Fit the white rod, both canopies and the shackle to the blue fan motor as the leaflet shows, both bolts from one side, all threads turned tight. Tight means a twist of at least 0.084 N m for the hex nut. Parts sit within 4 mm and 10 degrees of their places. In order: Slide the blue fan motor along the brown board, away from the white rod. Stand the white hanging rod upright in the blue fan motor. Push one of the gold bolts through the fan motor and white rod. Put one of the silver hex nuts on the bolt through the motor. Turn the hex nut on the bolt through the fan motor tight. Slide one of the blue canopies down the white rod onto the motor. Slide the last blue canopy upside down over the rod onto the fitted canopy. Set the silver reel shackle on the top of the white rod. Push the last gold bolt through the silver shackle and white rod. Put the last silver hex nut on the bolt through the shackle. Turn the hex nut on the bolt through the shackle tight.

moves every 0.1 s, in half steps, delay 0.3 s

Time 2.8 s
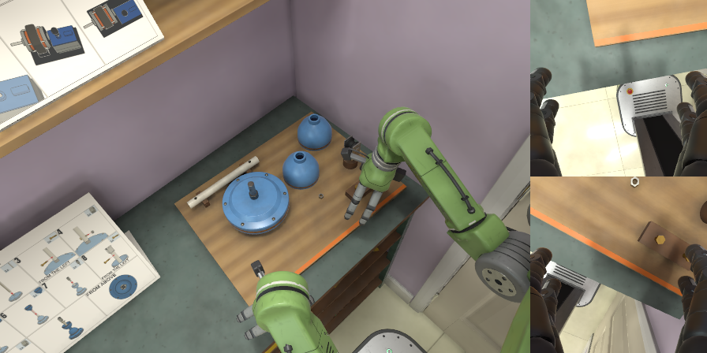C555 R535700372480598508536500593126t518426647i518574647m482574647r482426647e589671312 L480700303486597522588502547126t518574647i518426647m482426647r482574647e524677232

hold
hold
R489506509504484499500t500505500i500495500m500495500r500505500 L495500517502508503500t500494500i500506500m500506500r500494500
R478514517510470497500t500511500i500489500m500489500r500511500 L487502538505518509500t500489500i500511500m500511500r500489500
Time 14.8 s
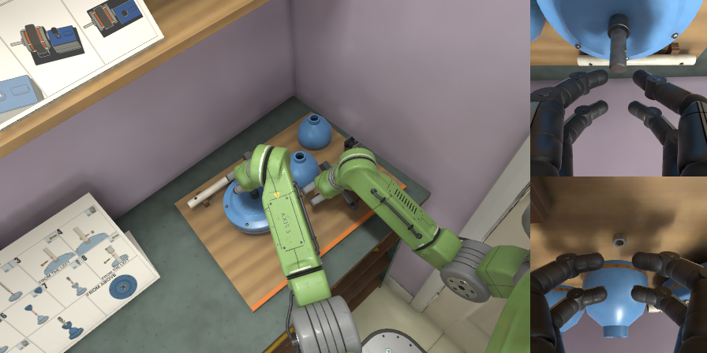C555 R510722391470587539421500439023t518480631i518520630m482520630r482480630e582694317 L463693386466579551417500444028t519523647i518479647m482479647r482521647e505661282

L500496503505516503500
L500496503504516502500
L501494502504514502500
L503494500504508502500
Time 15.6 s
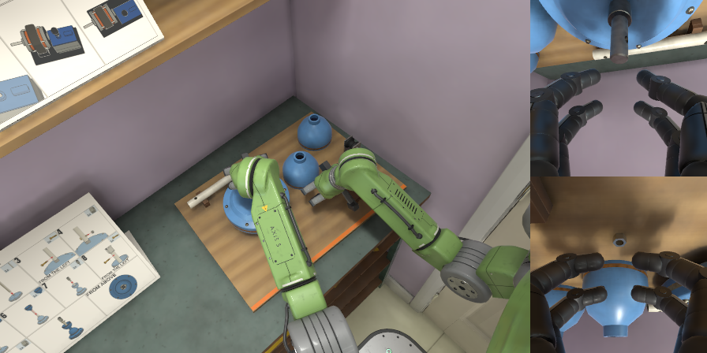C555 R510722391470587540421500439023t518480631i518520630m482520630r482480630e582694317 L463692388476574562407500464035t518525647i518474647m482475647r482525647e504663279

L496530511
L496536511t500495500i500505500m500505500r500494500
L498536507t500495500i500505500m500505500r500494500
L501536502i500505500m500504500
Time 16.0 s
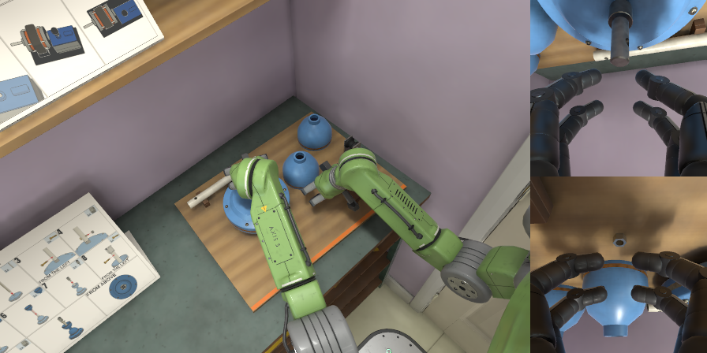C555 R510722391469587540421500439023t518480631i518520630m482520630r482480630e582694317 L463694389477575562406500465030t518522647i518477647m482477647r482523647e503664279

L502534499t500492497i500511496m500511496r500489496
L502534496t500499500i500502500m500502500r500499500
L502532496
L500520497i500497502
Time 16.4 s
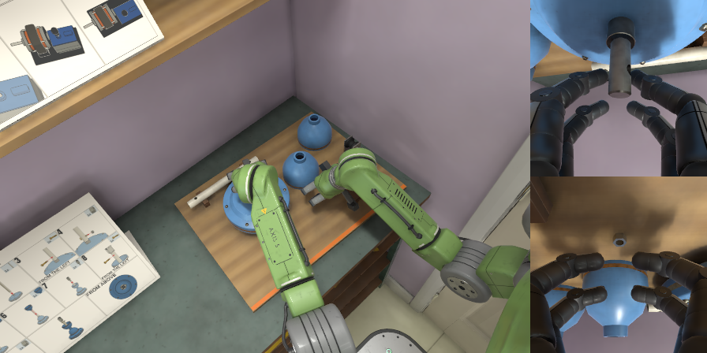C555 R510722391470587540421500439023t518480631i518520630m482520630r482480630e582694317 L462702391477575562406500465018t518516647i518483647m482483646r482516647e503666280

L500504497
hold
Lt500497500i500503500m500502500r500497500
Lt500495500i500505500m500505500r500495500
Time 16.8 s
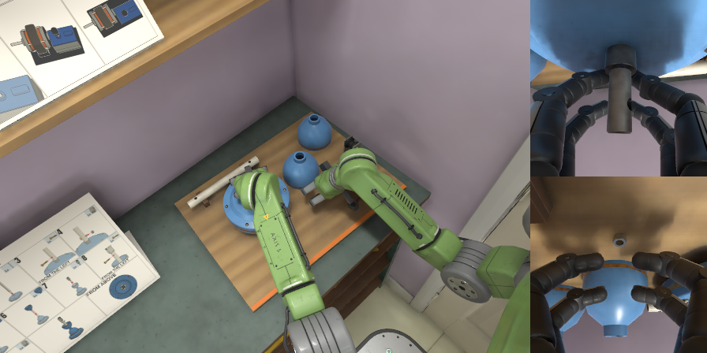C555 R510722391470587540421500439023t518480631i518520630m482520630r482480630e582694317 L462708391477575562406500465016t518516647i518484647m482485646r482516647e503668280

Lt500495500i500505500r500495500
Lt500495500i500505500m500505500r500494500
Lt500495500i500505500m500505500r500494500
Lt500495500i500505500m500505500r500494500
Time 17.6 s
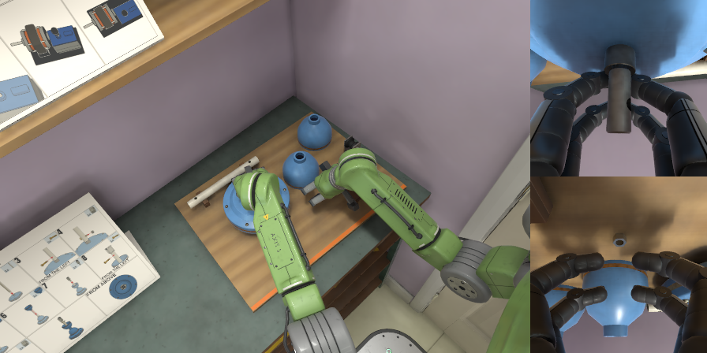C555 R510722391470587540421500439023t518480631i518520630m482520630r482480630e582694317 L462708391477575562406500465000t518506647i518492647m482492647r482507647e503668279

L508500481t500481490i500525486m500525486r500475485
L510500477t501471482i500537473m500538473r500462472
L511500476t501469479i500540469m500540469r500459468
L510500480
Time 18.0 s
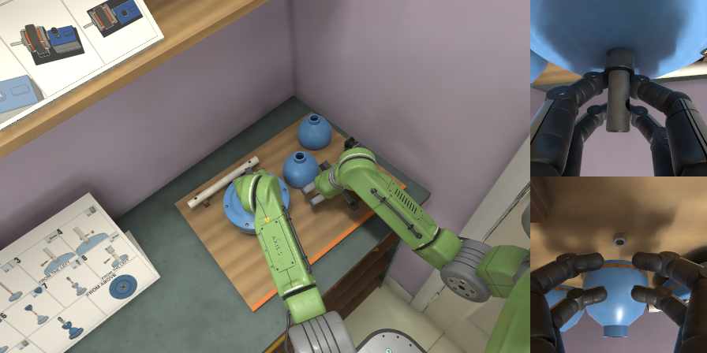C555 R510722392470587539421500439023t518480631i518520630m482520630r482480630e582694317 L463707390477574563406500465000t518506647i518495646m482494646r482505647e504669278

hold
hold
hold
L508500481
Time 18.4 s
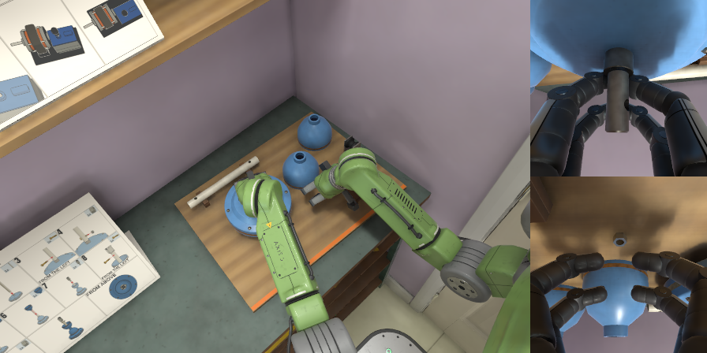C555 R510722391469587539421500439023t518480631i518520630m482520630r482480630e583694317 L464707387477574563406500465000t518505647i518495646m482495646r482504646e505670275

L512498470
L513500464
L513498464
L514498466
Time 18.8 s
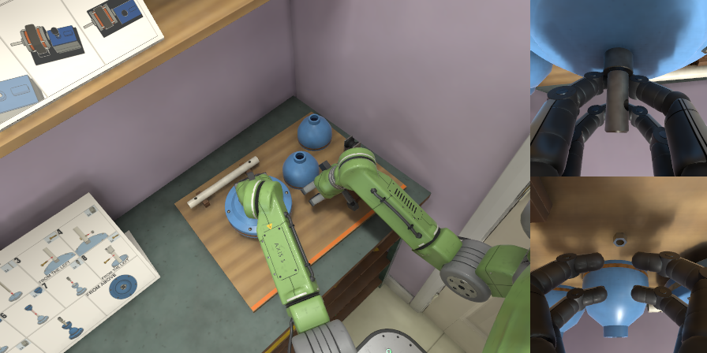C555 R510722392470587539421500439023t518480631i518520630m482520630r482480630e582694317 L464708386477574563406500465000t518505647i518495646m482495646r482504646e505670274

L512498467
L511498469
L512500467
L513500464
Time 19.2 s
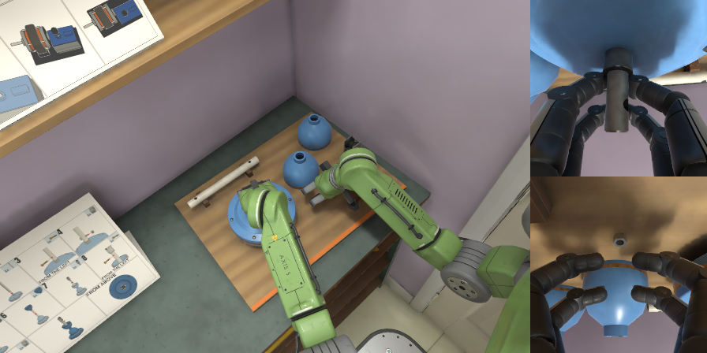C555 R510722391469587539421500439023t518480631i518520630m482520630r482480630e582694317 L466707380476574563406500465000t518505647i518495646m482495646r482504646e507671269

L513498464t501471480i500539470m500539470r500461469
L509500475t501482487i500527481m500527481r500473480
Lt501504497i500501496m500501496r500500496
Lt500520500i500480500m500481500r500520500
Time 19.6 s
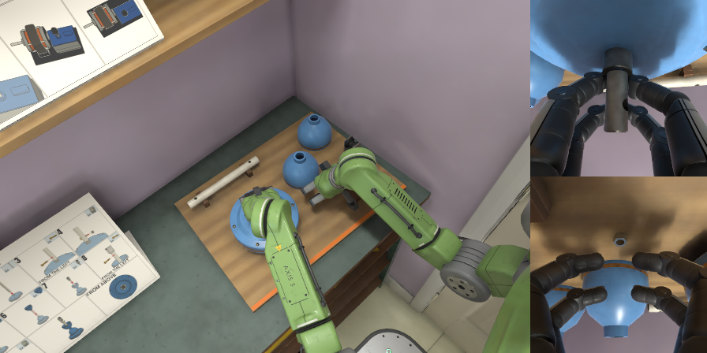C555 R510722392470587539421500439023t518480631i518520630m482520630r482480630e582694317 L468707375476574563406500465000t518505646i518495646m482495646r482504646e509671263

Lt500521501i500478501m500478502r500522501
Li500478502
L502496496i500490501m500491501
Li500497500
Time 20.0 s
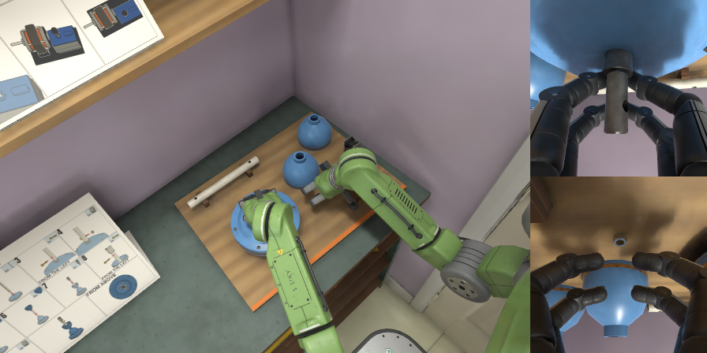C555 R510722391470587539421500439023t518480631i518520630m482520630r482480630e582694317 L469708373476574563406500465014t518516646i518486645m482487645r482513645e510672262

hold
Li500501500
hold
hold
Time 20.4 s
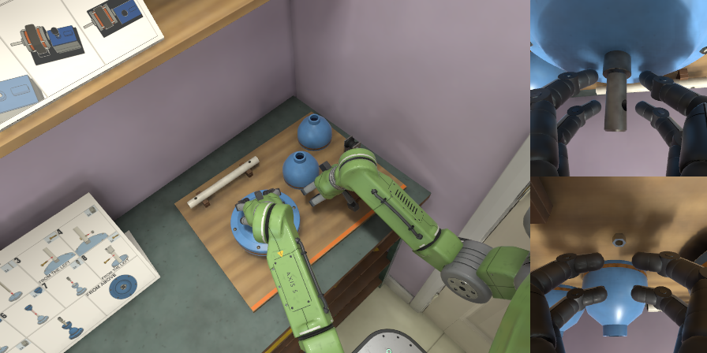C555 R510722391470587540421500439023t518480631i518520630m482520630r482480630e582694317 L469707372477575562406500465039t518527646i518472647m482473647r482527646e510671261

hold
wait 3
R495514504500514500500 L502494496499488498500t500498500i500503500m500503500r500498500
R492528509501526502500 L504486492496474498500t500495500i500505500m500505500r500495500
R493528508501522502500 L504482492495468497500i500505500
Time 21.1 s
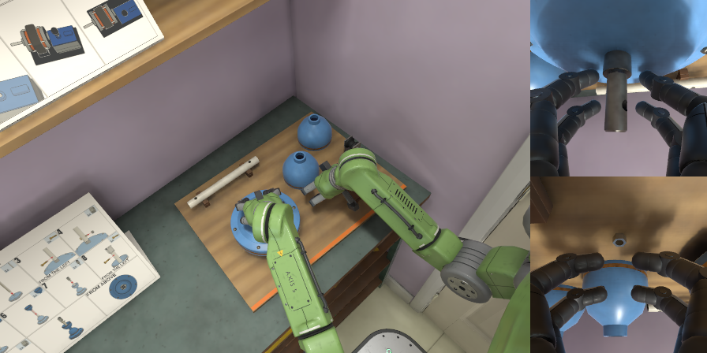C555 R510722391470587540421500439023t518480631i518520630m482520630r482480630e582694318 L469707372477575562406500465039t518527646i518473647m482473647r482527646e510671261

R498522504500512500500e497500500 L504480492495466497500t500496500i500505500m500505500r500496500e502496522
R500516503 L504480492495466497500t500497499i500505499m500505499r500495499e501496524
R498512501 L504480492495466497500t500488496i500518494m500518494r500482494e501488527
R500506500 L502482493495466497500t500498499i500504499m500503499r500497499e501484530
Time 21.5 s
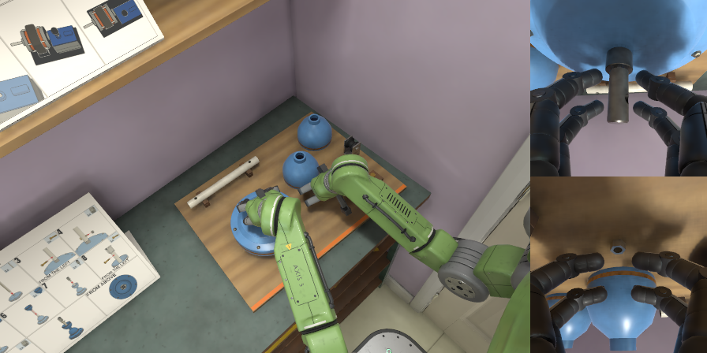C555 R509727393475586543413500450023t518480631i518520630m482520630r482480630e581694318 L469705371469576556413501451030t518523646i518477647m482477647r482523646e510670263

L502484493495470497500t500492498i500512496m500512496r500489496e501490530
L502488493496482498500t500505502i500493502m500491503r500508503e499496521
Lt500505503i500492503r500507503
L500498497t500507503i500490503
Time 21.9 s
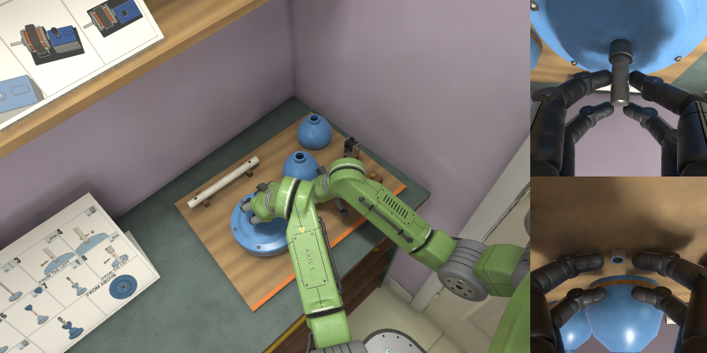C555 R508729394476587544412500452023t518480631i518520630m482520630r482480630e581694318 L469702370458579544429501430014t518516644i518486645m482489643r482512643e511668268

Rt500503500i500498500m500497500r500503500 Lt500499501i500500501m500501501r500500501
Rt500505500i500495500m500495500r500505500 Lt500493499i500506499r500496500
R500500500 Li500507499m500504500
Rt500503500i500495500m500495500r500505500 Lt500494499i500506499m500505500r500496500
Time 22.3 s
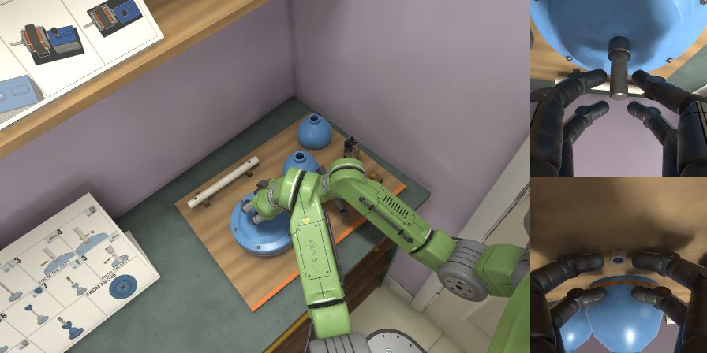C555 R508729394476587544413500451023t518480630i518520630m482520630r482480630e581694318 L469700369455581539435500424026t518521647i518479647m482481646r482519646e511668270

Rt500502500i500496500m500495500r500505500 Lt500495500i500505500r500496500
Rt500502500i500496500m500495500r500505500 Lt501500500i500500501m500504500r500496500
Rt500498500i500501500m500495500r500505500 Lt500501500i500499500m500505500r500496500
Rm500495500r500505500 Li500500499m500505500r500496500
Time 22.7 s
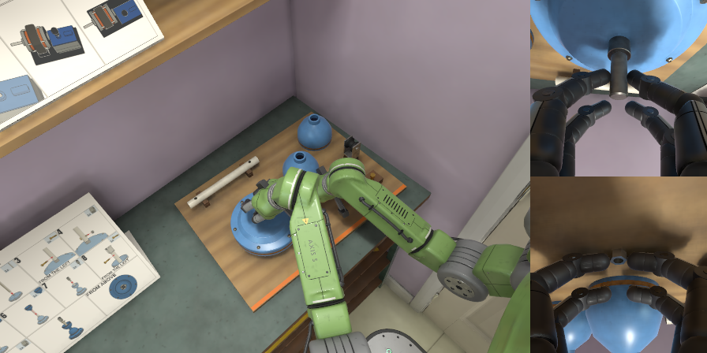C555 R508730394476587544413500451013t518485630i518515630m482515630r482485630e581694318 L469700369455581539434500424014t518515647i518485647m482485646r482515646e511668271

Rm500495500r500505500 Lm500505500r500496500
Rm500495500r500505500 Lm500505500r500496500
Rt500503499i500497499m500498498r500502498 Lr500495500
Rt500504500i500496499m500498498r500502498 Lt500494498i500507498m500506497r500494497
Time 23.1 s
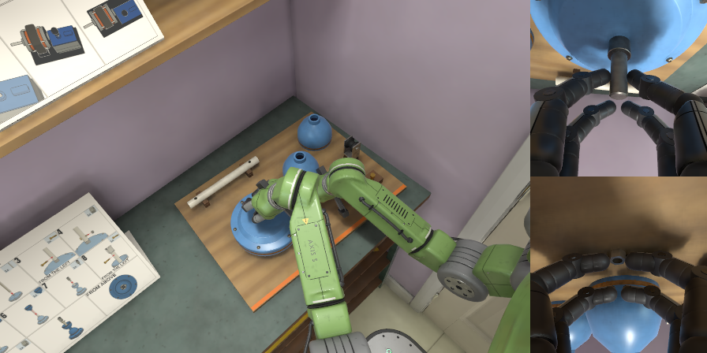C555 R508730394476587544413500451013t518485630i518514630m482509631r482491631e581694318 L469700369455581539434500424015t518515647i518484647m482491647r482510646e511668271

Rm500498498r500502498 Lt500486494i500518492m500517490r500483491
Lt500485493i500521490m500520488r500481489
Ri500496499m500497499r500503499 Lt500486494i500520491r500481490
Lt500485494i500521491m500521489r500479489
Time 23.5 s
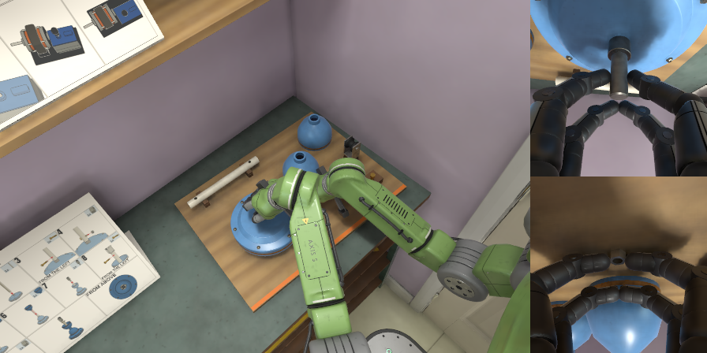C555 R508730394476587544413500451011t518486630i518513630m482507630r482493630e581694318 L469700369455581539434500424014t518515647i518485646m482494647r482507647e511668271

Rt500502499 Lt500482492i500525488m500525486r500475486
Lt500479490i500528485m500528482r500472483
Lt500477487i500532481m500532478r500468479
Lt501473484i500537476m500537472r500464473
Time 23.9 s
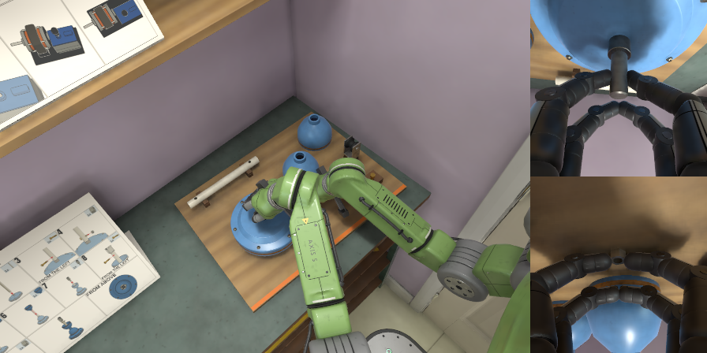C555 R508730394476587544413500451010t518487630i518513630m482506630r482494630e581694318 L469700369455581539434500424009t518512646i518488645m482496645r482506646e511668271

Lt501472483i500538474m500538470r500462471
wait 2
R502490499 L503496498
R502480499 L503492498
R503470500 L503488498
R506464501 L503484498
R508460501t500503499m500497498r500503498 L504482499502502499500
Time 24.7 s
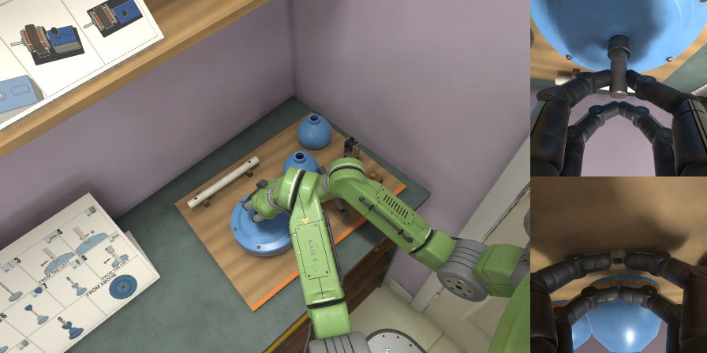C555 R508729394476587544413500451010t518487630i518513630m482506630r482494630e581694318 L469700369455581539434500425006t519511645i518489645m482496645r482505645e511667271

R508462501 L506482501502504499500
R504476499 L510482503503508500500
L512482506503510500500
L513482507502512499500
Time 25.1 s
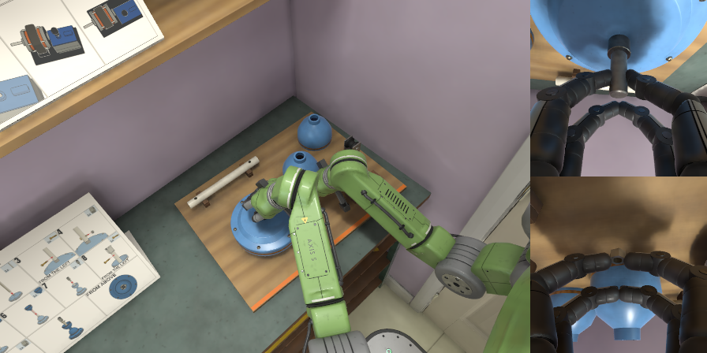C555 R509722394475587544413500451010t518487630i518512630m482506630r482494630e580693319 L469700369456581539434500425006t519511645i518489645m482496645r482505645e511667270

L513482507502512499500
R504498499t500503498i500496498m500496498r500504498 L513482507502512499500
L515482506502512499500
Rt500504498i500495498 L515482506502512499500
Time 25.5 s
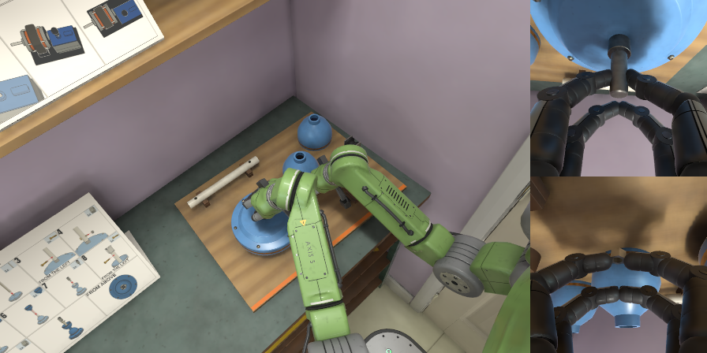C555 R509719395476587544413500451009t518487631i518513630m482506630r482494630e579692320 L470700370458581542429500430006t519511646i518489645m482496645r482505645e511668270

L515482506502510499500
Rm500495498r500505498 L513482507502510499500
L513482507502510499500
L512486506503508498500
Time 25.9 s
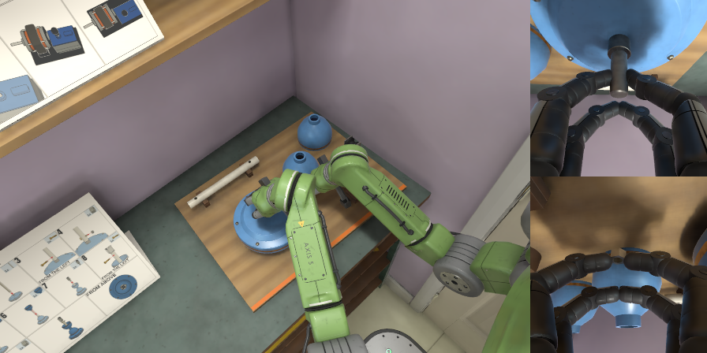C555 R509719395476587544413500451009t518487630i518512630m482506630r482494630e579692320 L472700371462581545423499437006t519511646i518489645m482496645r482505645e511668269

L511490504503506498500
Ri500494498 L508494501t499473484i501537475
L508500501i501537475
Rm500495497r500505497 Li501537475
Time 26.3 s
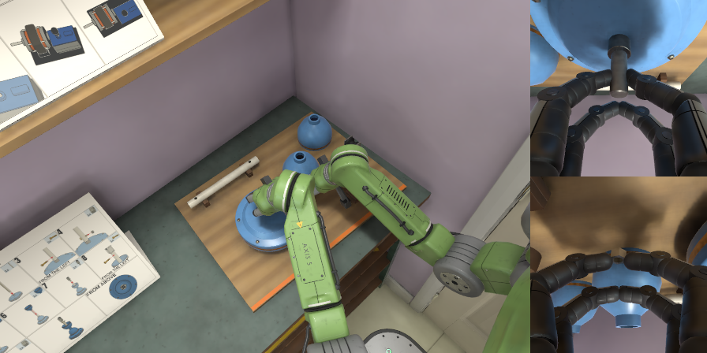C555 R509719395476587544413500451009t518488630i518513630m482506630r482494630e579692320 L473700373465581548419499442006t519511646i518489645m482496645r482505645e510668269

Li502537475
Li502537475
Li502537475
Li502537475
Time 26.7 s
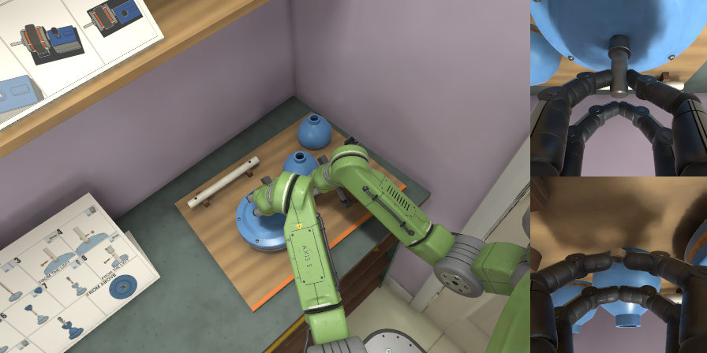C555 R509719394476587544413500451008t518488630i518512631m482506630r482494630e579692320 L473700373466580549418500443006t519511646i518490645m482496645r482505645e510669269

Li502537475
R504496499 Li502537475
Lt499472483i502537475
Li502537475
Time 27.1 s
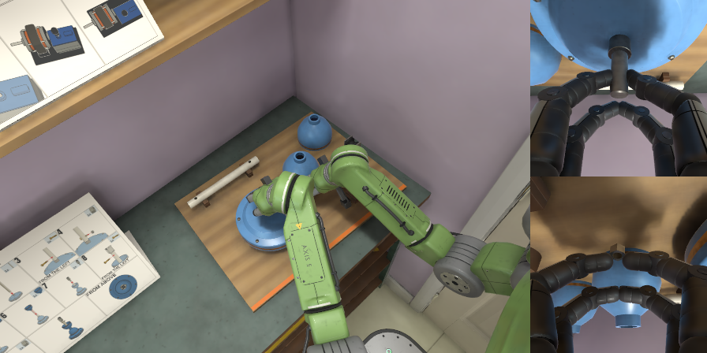C555 R509719395476587544413500451007t518488630i518511630m482506630r482494630e579692320 L473700373466580549418500443006t519511646i518490645m482496645r482505645e510668269

Re498510501 Li502537475
Li502537475
Li502537475
Lt500485493i501520490m500521488r500479488
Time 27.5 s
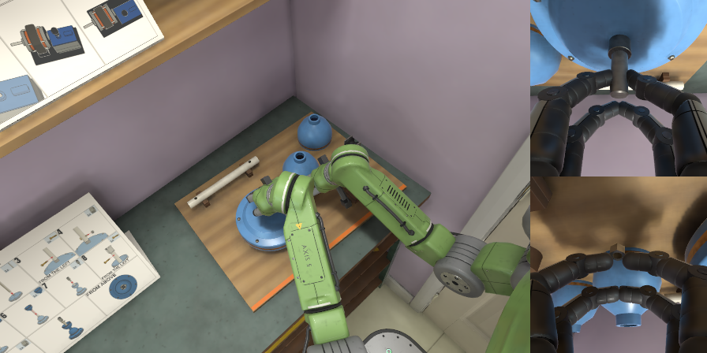C555 R509719395476587544413500451007t518488630i518511631m482506630r482494630e579692320 L473700373466580549418500443006t519511646i518490645m482496645r482505645e510668269

Lt500501500i500501500m500501500r500499500
Li500499500m500499500r500501500
Lt500501500i500498500m500499500r500501500
Li500498499m500499499r500501499
Lt500500499i500497500m500498499r500502499
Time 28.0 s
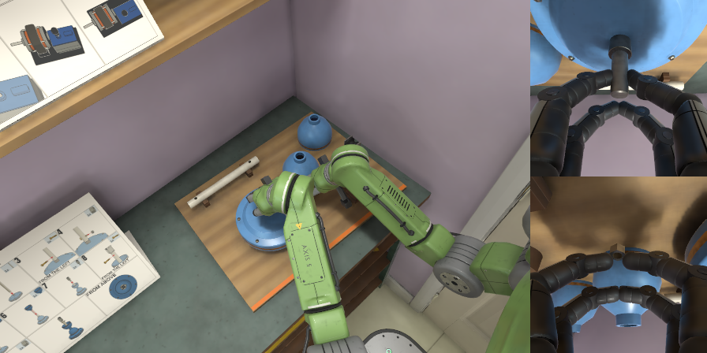C555 R509719395476587544413500451007t518488630i518511631m482506630r482494630e579693320 L473700373466580549418500443008t519513646i518489645m482495646r482506646e510668269

Lt500506499i500491501m500488500r500512500
Lt500514499i500485501m500481501r500518501
Lt500515499i500489501m500483501
Lt500506500
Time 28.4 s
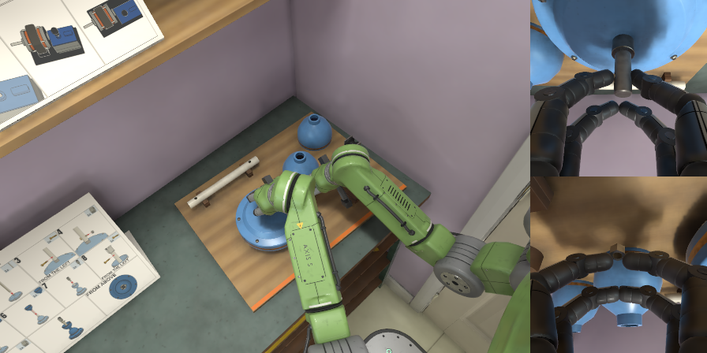C555 R510719395476587544413500452007t518488630i518511631m482506630r482494630e579693320 L474700373466580549418500443014t519517647i518487645m482493646r482508645e510668269

Lt500498500i500498500r500504500
Lt500496501m500498500
Li500499500
hold
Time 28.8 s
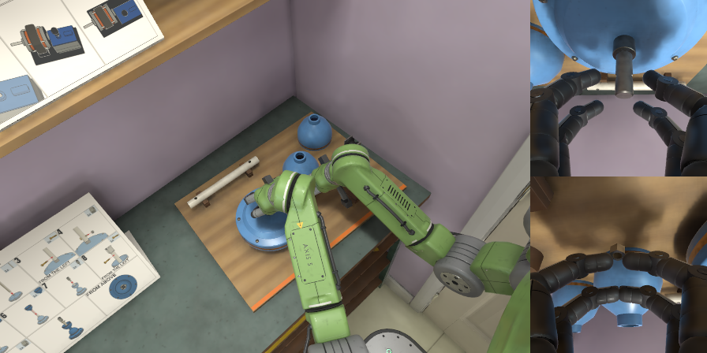C555 R510719395476587544413500451007t518488630i518511631m482506630r482494630e579693320 L474700373467581549418501443041t519531646i518474646m482475647r482525646e510668269

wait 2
R502490499 L505486491
R500478497 L511472481e504500492
R500460497 L516460475500498500500e505502491
R499444498495504504500e481490518 L513452474502492496500e503504498
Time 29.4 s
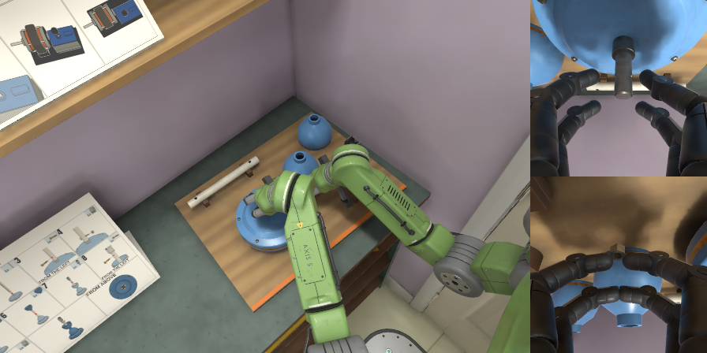C555 R510719395476587544413500451007t518488630i518511631m482506630r482494630e579693320 L474700373467581549418501443038t519527647i518473646m482473647r482527646e510668269

R491442502484512515500 L491460489507476487500e494500515
R481450508473520524500e488486517 L466476509514462476500e485492530
R473458514464526528500e470472546 L446494525516450469500e477488539
R467466516458528528500e479486532 L434512532520444467500e473488544
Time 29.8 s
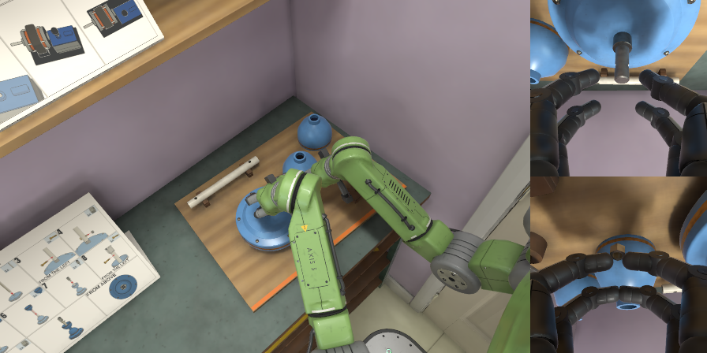C555 R509711395475587543412498452007t518488630i518511631m482506630r482494630e577691322 L477692369466580549419502441038t519527647i518473646m482473647r482527646e511669267

R462470517457530526500m500495498r500505498 L429524536521444468500
R460472517453530524500 L429532536521444468500
R460472517453530522500t500504498m500494497r500506497 L429538536521442468500
R461476515452530520500 L432544536520442471500
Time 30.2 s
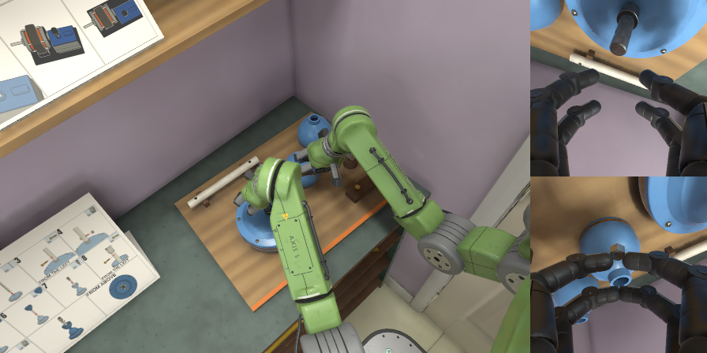C555 R503702397463589527408470473007t518488630i518511631m482506630r482494630e571686331 L466691373467582547447525419038t519527647i518473646m482473647r482527646e507667275

R463476514451528518500i500494497 L437548540520444471500
R463476514451528516500 L441552539523444471500
R467474513449528512500 L449552538523444471500
R472470507447528511500 L459548532520448474500
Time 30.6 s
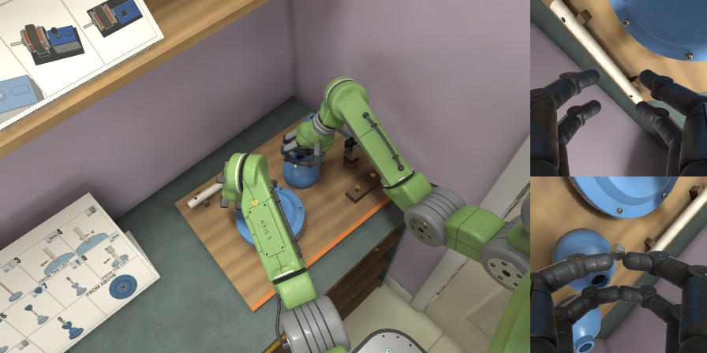C555 R494697400453588505413452509007t518488630i518512631m482506631r482494631e566677342 L450700382467584544494545411038t519527647i518473646m482473647r482527646e500665284

R478464502448526508500 L473534524516460482500
R486462498445524505500 L486522514511474489500
R495454494443522502500 L495510504506488495500
R503448488444520501500
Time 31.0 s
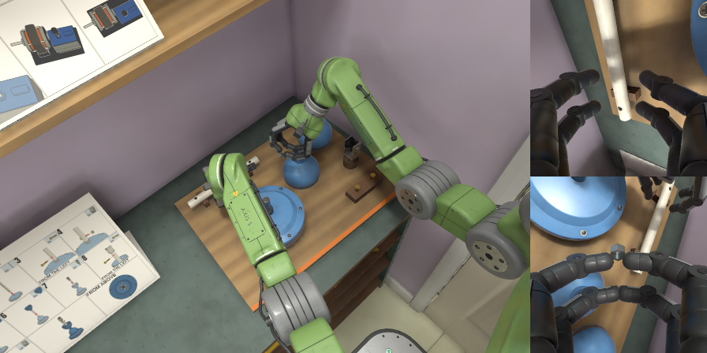C555 R486691402443580483423455545007t518488630i518512631m482506631r482494631e562667353 L439711391467584543540553425038t519527647i518473646m482473647r482527646e493662294

R514442482445518498500
R518440478448514495500
R514462486468508498500
hold
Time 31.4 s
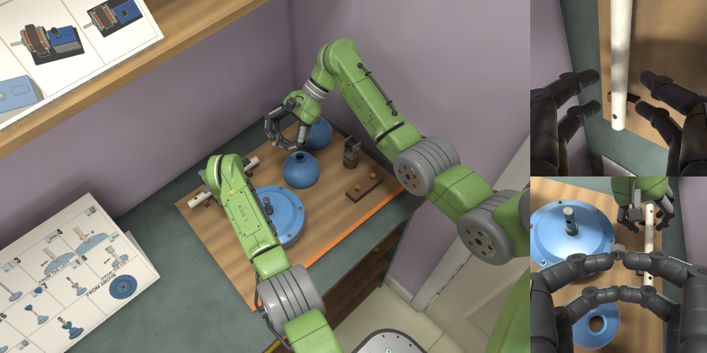C555 R484681401437568462434479572007t518488630i518512631m482506631r482494631e562657360 L437714393467584543551554433038t519527647i518473646m482473647r482527646e491662296

R502498496t500503498i500495497m500495497r500505497
Rt500502499i500496498m500496498r500504498
hold
R500500497500500500500
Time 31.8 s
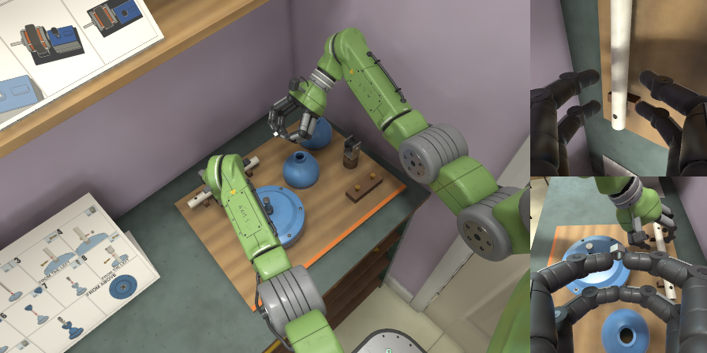C555 R487673398435558451439499579007t518488630i518512631m482506631r482494631e563652362 L437714393467584543551555433038t519527647i518473646m482473647r482527646e491662296

hold
R500498497
L500496497
hold
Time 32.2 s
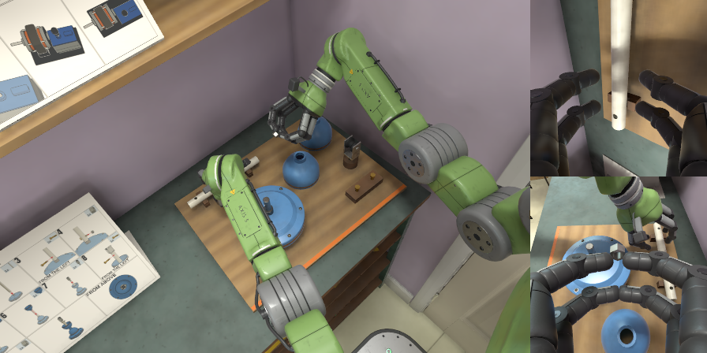C555 R487673398435558450439500579007t518488630i518512631m482506631r482494631e563652362 L437714393467584543551555433038t519527647i518473646m482473647r482527646e491662296

L500498497
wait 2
L495514504500498500500
L490528510
L489530511
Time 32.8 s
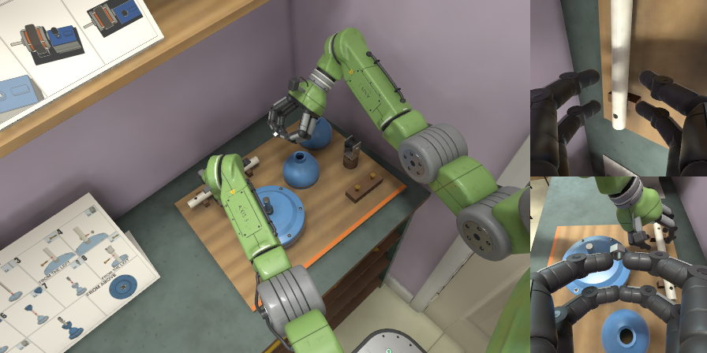C555 R487673398435558450439499579007t518488630i518512631m482506631r482494631e563652362 L437714393467584543551555433038t519527647i518473646m482473647r482527646e491662296

L490528510502500499500
L490526510
L490522510
L495512504
